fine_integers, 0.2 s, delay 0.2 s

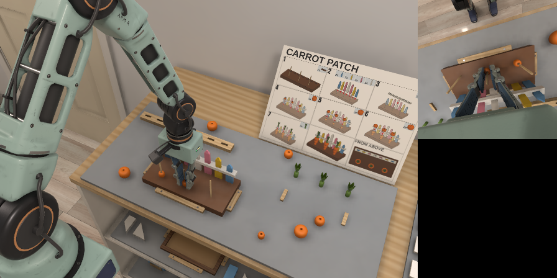R 422 -53 63, -1 0 -100, 0 100 0, 16. Base. Camera -95 -427 912, 59 34 -73, 47 -88 -3
42177,-5281,6314,-41,-31283,5,1630,0,0,0

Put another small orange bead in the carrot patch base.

42195,-5250,5480,-29,-31344,-6,1432,-3,1,0
